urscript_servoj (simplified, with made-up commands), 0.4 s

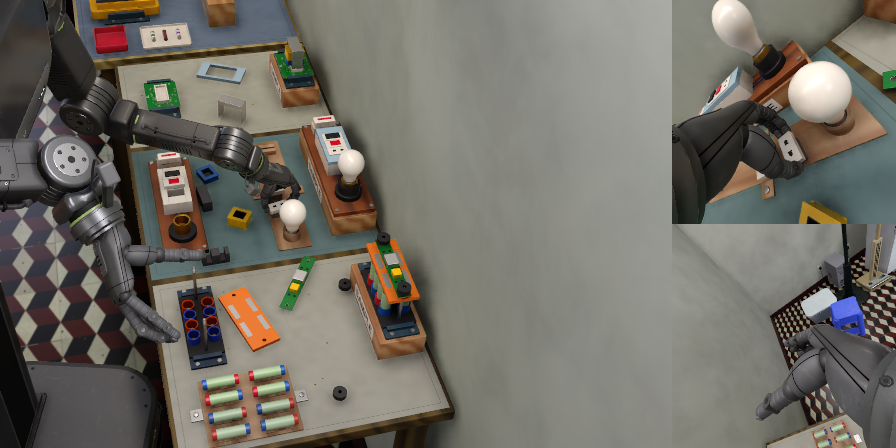R joints 23 128 -19 141 -121 64 15, 425 -430 529, 92 0 -39, -19 -88 -44, 81, tips 13 -10 103, 18 89 104, 3 90 105, -11 90 102, -24 88 86. L joints 6 12 -15 85 -14 -61 49, 507 240 32, 0 0 -100, -88 -47 0, 40, tips 13 -11 105, 20 -64 106, 5 -64 106, -9 -34 55, -18 -33 50. Torso joints 884. Base. Camera 565 -1099 1339, 3 70 -71, 100 2 6
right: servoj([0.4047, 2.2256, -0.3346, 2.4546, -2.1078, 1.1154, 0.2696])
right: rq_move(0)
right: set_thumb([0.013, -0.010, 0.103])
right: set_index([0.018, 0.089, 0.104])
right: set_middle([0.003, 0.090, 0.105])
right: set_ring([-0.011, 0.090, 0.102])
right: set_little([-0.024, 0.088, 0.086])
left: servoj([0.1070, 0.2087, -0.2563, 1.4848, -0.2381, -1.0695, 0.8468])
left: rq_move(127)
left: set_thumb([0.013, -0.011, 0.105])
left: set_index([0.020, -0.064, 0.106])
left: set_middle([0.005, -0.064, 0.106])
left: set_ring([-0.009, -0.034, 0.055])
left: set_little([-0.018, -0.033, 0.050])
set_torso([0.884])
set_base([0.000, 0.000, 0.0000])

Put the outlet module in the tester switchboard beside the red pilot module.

right: servoj([0.4055, 2.2258, -0.3354, 2.4551, -2.1080, 1.1152, 0.2699])
left: servoj([0.0936, 0.2182, -0.2544, 1.5388, -0.2355, -1.0905, 0.8359])
left: rq_move(181)
left: set_thumb([0.015, -0.041, 0.098])
left: set_index([0.019, -0.049, 0.102])
left: set_middle([0.005, -0.048, 0.100])
left: set_ring([-0.009, -0.034, 0.052])
left: set_little([-0.018, -0.033, 0.046])
set_base([0.000, 0.000, -0.0001])
